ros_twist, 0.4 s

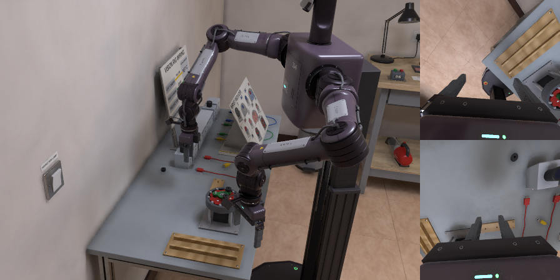R 471 -181 159, 0 1 -100, -41 -91 0, 38. L 328 322 171, -1 -1 -100, 36 -93 0, 109. Base. Camera 608 1370 1069, -13 -87 -47, -99 13 3

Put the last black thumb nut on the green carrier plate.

right_twist: {linear: {x: 0.053, y: -0.074, z: -0.023}, angular: {x: -0.01, y: 0.01, z: 0.52}}
right_gripper: {position: 0.038}
left_twist: {linear: {x: 0.000, y: 0.000, z: 0.000}, angular: {x: 0.00, y: 0.00, z: 0.00}}
left_gripper: {position: 0.109}
cmd_vel: {linear: {x: 0.000, y: 0.000}, angular: {z: 0.000}}
